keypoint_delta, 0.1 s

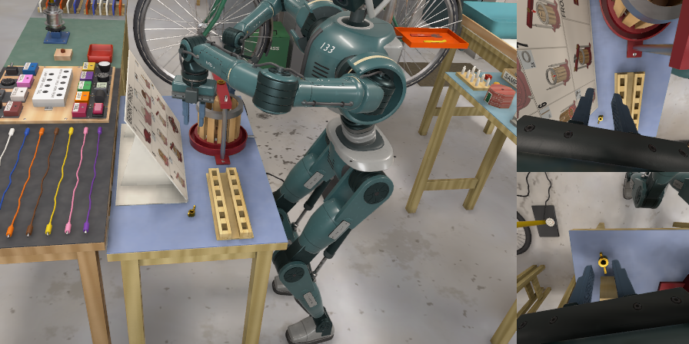R -28 828 1619, 0 100 0, 39 0 -92, 30. L -113 691 1163, 0 100 0, 100 0 -9, 30. Base. Camera 872, 6 59 81, 100 -9 0

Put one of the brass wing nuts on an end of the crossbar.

R500500500 L502528450498499496499499503 B500500500
